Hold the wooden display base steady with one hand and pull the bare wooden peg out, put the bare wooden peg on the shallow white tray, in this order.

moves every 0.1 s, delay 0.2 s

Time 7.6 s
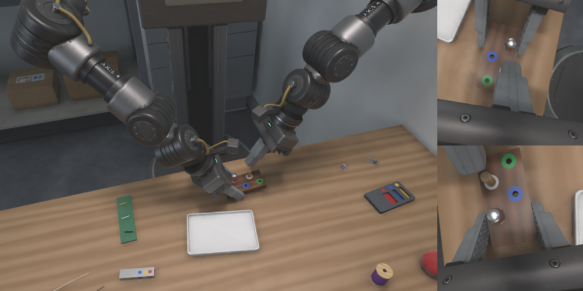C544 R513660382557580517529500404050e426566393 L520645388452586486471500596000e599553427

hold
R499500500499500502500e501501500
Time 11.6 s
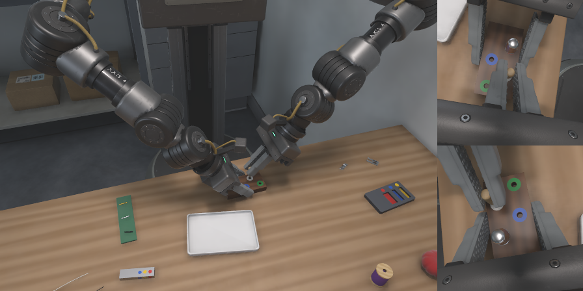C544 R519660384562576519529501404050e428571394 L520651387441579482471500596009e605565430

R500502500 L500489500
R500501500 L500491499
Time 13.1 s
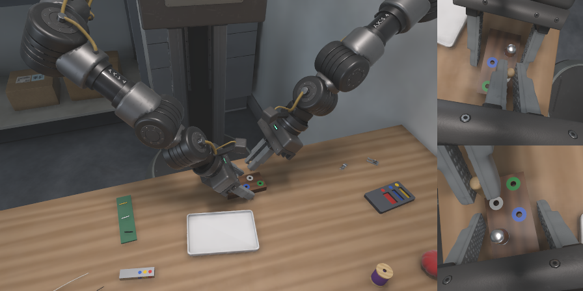C544 R519660384562576519529501404062e428571394 L520646387441579482471500596009e606560430

R497495499
R493490498 L499499499
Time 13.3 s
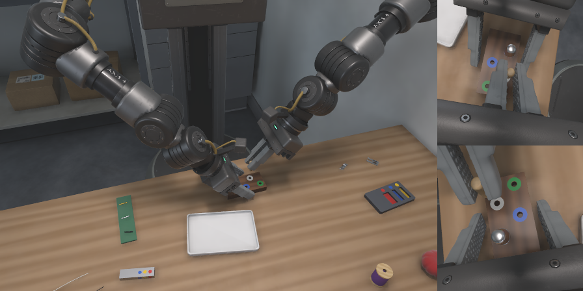C544 R519660384562576519529501404062e428571394 L520646387441579482471500596009e606560430

R489484496 L496492493500499500500
R484480494e485480499 L492485485500497500500
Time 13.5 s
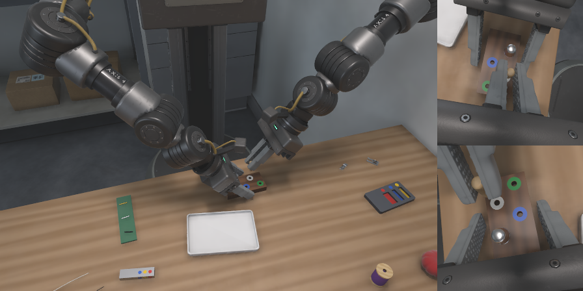C544 R518659384562576520529501404062e427571394 L520646387441579482471500596009e606560430

R479476493 L487482473500495500500
R474473492 L483484464500493500500
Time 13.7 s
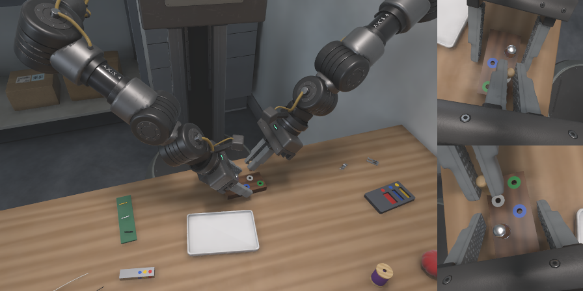C544 R517657383562576519529501404062e425568393 L520646386441579482471500596009e606560430

R468473490 L480489457500491500500
R464472488 L478494452499490500500
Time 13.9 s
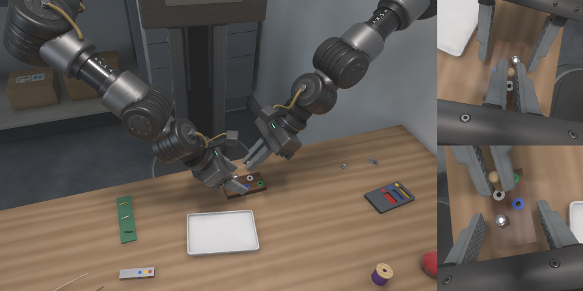C544 R514654382562576519529501404062e422564393 L518643384441579481469500595009e603558429

R463473488 L477502451499490499500e459505480
R465475489 L478509453499490499500
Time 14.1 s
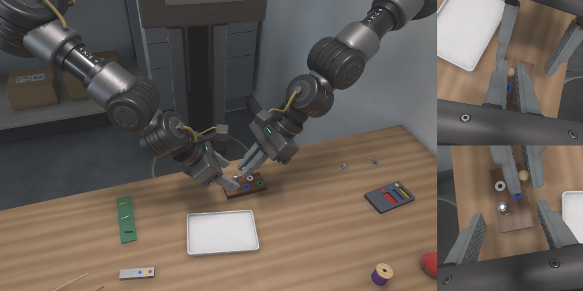C544 R509649381562576519529500404062e416560393 L515640377442579479465500594009e598557426

R469478490 L481516459500491500500
R474481491 L486522468500492500500
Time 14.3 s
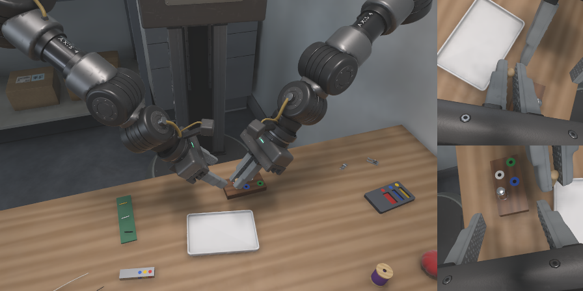C544 R501642378562576519529500404062e410556394 L509640365444579474458500591009e590558422

R485489495 L491524478499494500500
L495522486499496500500
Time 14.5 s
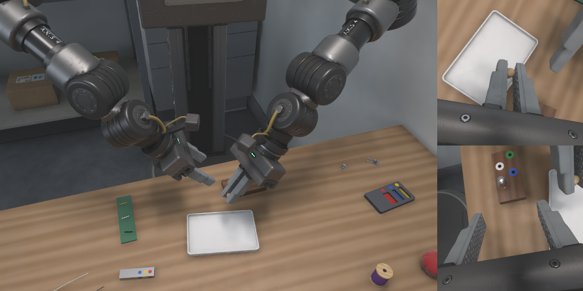C544 R494638376562576519529500404062e405553396 L505642357446579471452500588009e582561419

L498515493
hold
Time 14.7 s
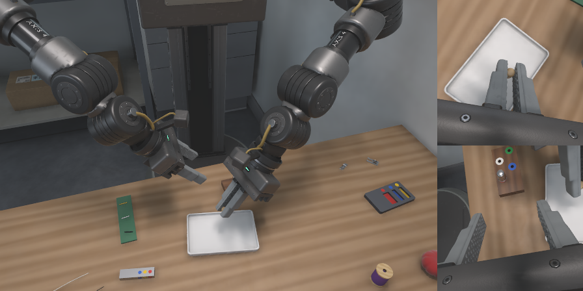C544 R490635375562576519529501404062e402551397 L503646352447579469449500586009e577565418

hold
hold
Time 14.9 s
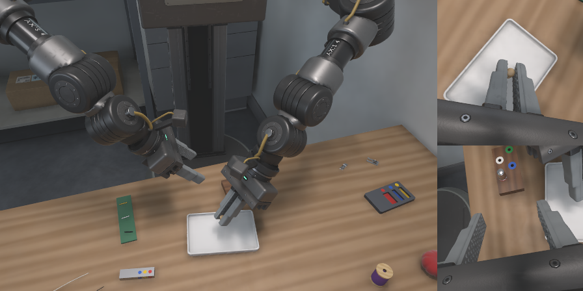C544 R490635375562576519529501404062e401551397 L502650351448579468447500585009e575568418

L500503500
L500508500
